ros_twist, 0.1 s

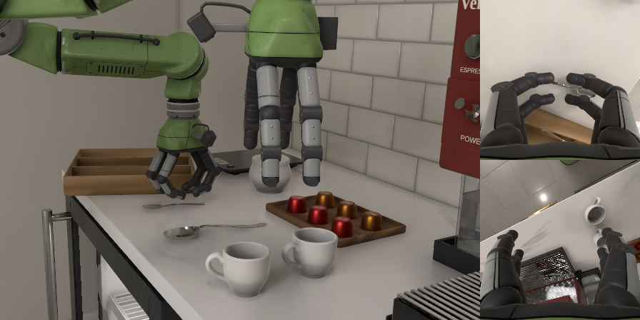R 525 -399 212, 0 0 -100, 39 92 0, 126, tips 18 -74 147, 18 74 147, -18 74 147, -18 -74 147. L 622 60 22, 0 -1 -100, -99 -15 0, 16, tips 18 16 131, 18 -16 131, -18 -15 130, -18 16 130. Camera 219 -867 340, 48 85 -24, 87 -48 2

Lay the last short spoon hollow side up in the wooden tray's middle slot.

right_twist: {linear: {x: 0.000, y: 0.000, z: 0.000}, angular: {x: 0.00, y: 0.00, z: 0.00}}
right_gripper: {position: 0.126}
right_thumb: {thumb_x: 0.000, thumb_y: 0.000, thumb_z: 0.000}
right_index: {index_x: 0.000, index_y: 0.000, index_z: 0.000}
right_middle: {middle_x: 0.000, middle_y: 0.000, middle_z: 0.000}
right_ring: {ring_x: 0.000, ring_y: 0.000, ring_z: 0.000}
left_twist: {linear: {x: 0.023, y: 0.001, z: 0.019}, angular: {x: -0.01, y: -0.03, z: 0.99}}
left_gripper: {position: 0.016}
left_thumb: {thumb_x: 0.000, thumb_y: 0.000, thumb_z: 0.000}
left_index: {index_x: 0.000, index_y: 0.000, index_z: 0.000}
left_middle: {middle_x: 0.000, middle_y: 0.000, middle_z: 0.000}
left_ring: {ring_x: 0.000, ring_y: 0.000, ring_z: 0.000}
